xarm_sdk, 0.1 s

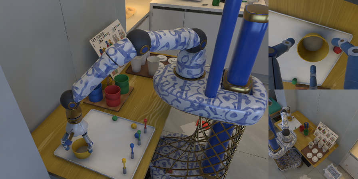R 425 480 795, 1 0 -100, 96 -28 1, 100, tips 0 -59 147, 50 29 146, -50 29 147. Base. Camera -36 970 1558, 30 -74 -60, -93 -37 -1
arm.set_servo_cartesian([424.7, 480.2, 794.6, 179.3, -0.1, 73.8])
arm.set_gripper_position(600)
arm.move_thumb(0.0, -58.5, 146.6)
arm.move_index(50.1, 28.7, 146.3)
arm.move_middle(-50.4, 29.0, 146.6)
base.move(0.0, 0.0, 0.0)

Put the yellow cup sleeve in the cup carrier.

arm.set_servo_cartesian([424.8, 480.4, 778.3, 179.3, -0.2, 73.8])
arm.set_gripper_position(602)
arm.move_thumb(0.0, -58.9, 146.5)
arm.move_index(49.8, 28.2, 146.3)
arm.move_middle(-51.1, 29.2, 146.5)
